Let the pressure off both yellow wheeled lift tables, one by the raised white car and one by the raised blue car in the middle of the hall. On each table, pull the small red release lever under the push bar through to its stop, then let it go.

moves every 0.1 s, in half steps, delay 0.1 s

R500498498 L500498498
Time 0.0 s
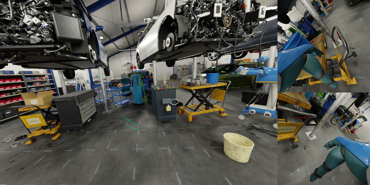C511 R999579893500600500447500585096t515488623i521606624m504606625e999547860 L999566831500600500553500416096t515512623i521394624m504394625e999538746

Re504486498
Re505464494
Re505454492
Re503456492
Re503462492
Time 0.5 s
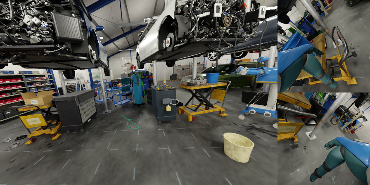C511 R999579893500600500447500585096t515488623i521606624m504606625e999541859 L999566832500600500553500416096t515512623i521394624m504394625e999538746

R488504501497500508500
R472514504491502517500
R457526508488504525500
R445534509485504531500
R433540510483504536500
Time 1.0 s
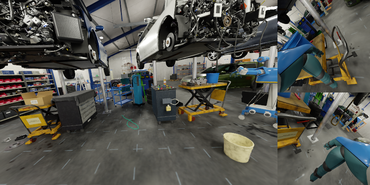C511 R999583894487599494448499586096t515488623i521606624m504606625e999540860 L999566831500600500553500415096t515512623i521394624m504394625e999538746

R425546512483504536500
R421548513485506535500
R419550511485506535500
R419548511485504535500
R419548511483504536500
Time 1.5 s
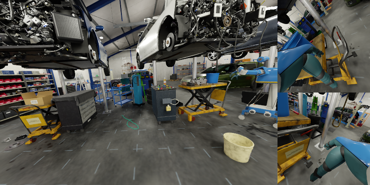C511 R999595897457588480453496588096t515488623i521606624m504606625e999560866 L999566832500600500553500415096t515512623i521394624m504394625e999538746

R419548513483506536500
R419550511483506536500
R419550511485504535500
R419550511485504535500
R419550511483506536500
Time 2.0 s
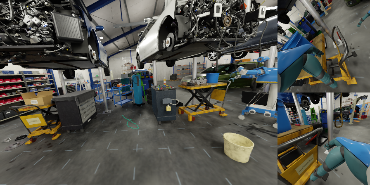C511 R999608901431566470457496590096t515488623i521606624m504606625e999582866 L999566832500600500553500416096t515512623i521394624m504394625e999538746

R418548509483506536500
R416548507485506535500
R412544506485506535500
R410540500483506536500e417504513
R409536496483506536500e411470534
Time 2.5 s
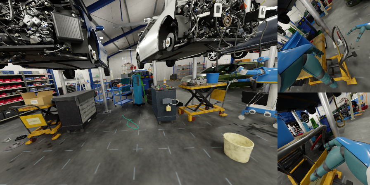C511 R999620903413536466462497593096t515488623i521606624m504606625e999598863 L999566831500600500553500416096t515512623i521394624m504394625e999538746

R419524491485506535500e408466530
R431514488485506533500e410488508
R442504481486504529500e423506491
R454500482488504523500
R467498487493502515500 L504496498
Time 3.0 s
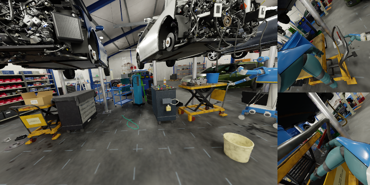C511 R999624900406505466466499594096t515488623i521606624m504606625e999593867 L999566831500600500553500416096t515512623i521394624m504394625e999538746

R479498490
R490496495
hold
hold
hold
hold
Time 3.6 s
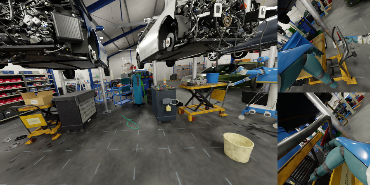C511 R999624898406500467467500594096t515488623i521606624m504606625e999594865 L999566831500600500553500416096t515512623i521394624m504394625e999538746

hold
R504496498
R504494498
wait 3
R504482500
R506468501
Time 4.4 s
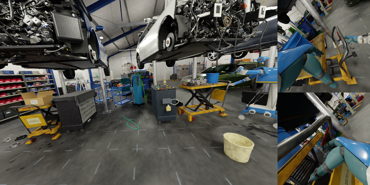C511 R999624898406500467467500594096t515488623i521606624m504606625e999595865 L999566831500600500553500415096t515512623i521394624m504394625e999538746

R506460501
R504458500
R502452500
R504450500
R504452500i504503499
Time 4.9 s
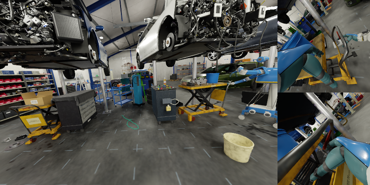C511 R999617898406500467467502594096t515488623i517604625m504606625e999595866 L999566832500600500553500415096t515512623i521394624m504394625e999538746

R502456500
R502458502i507504499
R502460500i508505499
R502460500i510506498
R502458500i510507498
